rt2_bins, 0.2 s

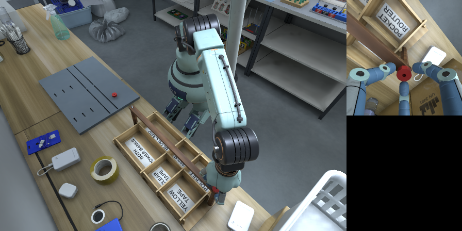R 353 536 173, 0 0 -100, -25 97 0, 34, tips 0 -25 147, 22 12 146, -22 12 146. Base. Camera 604 620 810, -41 -47 -78, -75 66 0

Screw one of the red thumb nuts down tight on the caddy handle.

0 128 128 128 128 128 208 194 128 128 128 128 128 128 128 128 128 128 128 128
